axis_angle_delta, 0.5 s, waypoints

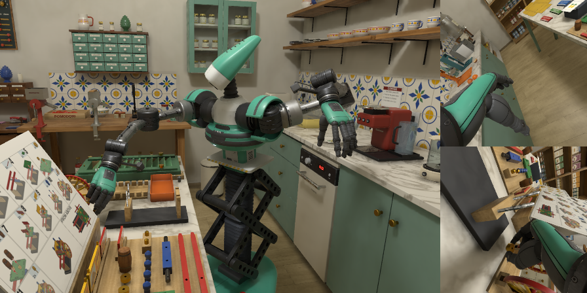R 720 32 902, 46 -19 -87, 39 92 0, 7, tips 15 31 124, 15 63 125, 6 44 71, -10 40 63, -21 39 57. L 236 567 1130, 1 0 -100, -57 -82 0, 96, tips 15 12 123, 21 -106 124, 4 -106 125, -13 -107 122, -28 -104 102. Base. Camera 1112 962 1366, -70 -67 -25, -70 72 2

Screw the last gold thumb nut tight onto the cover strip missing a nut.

right position: -0.4 -1.8 11.4; rotation: 0.79 0.61 0.04 0.1; gripper: 0.0; thumb: 0.1 1.4 -0.4; index: 0.2 -1.4 -0.4; middle: 0.0 0.0 -0.5; ring: 0.0 0.0 -0.5; little: 0.0 0.0 -0.3
left position: 0.0 0.0 0.0; rotation: -0.52 0.75 -0.40 0.6
base: 0.0 0.0 0.0
